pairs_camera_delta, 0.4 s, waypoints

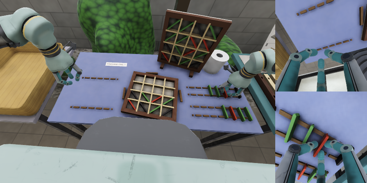R 515 -2 687, 1 54 84, 100 5 -4, 21, tips 0 -18 147, 16 9 146, -16 9 146. L -299 -58 541, 0 54 84, 99 -12 7, 21, tips 0 18 147, 17 -9 147, -16 -9 147. Base. Camera 600, 0 -54 -84

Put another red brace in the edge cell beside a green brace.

R: position x=+0 y=+0 z=+0 grip=-14 thumb thumb_x=+0 thumb_y=+7 thumb_z=+0 index index_x=-8 index_y=-4 index_z=+0 middle middle_x=+6 middle_y=-4 middle_z=+0 | L: position x=+0 y=+0 z=+0 grip=-1 index index_x=+0 index_y=+0 index_z=+0 middle middle_x=+0 middle_y=+0 middle_z=+0
